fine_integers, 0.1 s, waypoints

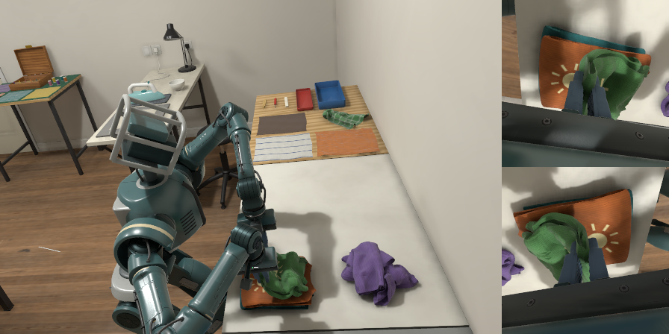R 366 -233 115, 7 26 -96, -100 -3 -8, 10. L 361 -110 115, 7 -10 -99, 100 5 7, 8. Base. Camera 503 -1007 950, -13 85 -51, 99 7 -14
36572,-23331,11452,-20865,20050,1985,1025,36087,-11022,11511,20798,21838,-374,767,0,0,0

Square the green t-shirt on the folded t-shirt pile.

38567,-23195,16452,-20890,20044,1875,529,38082,-10886,16511,20732,21813,-396,436,-5,24,-1
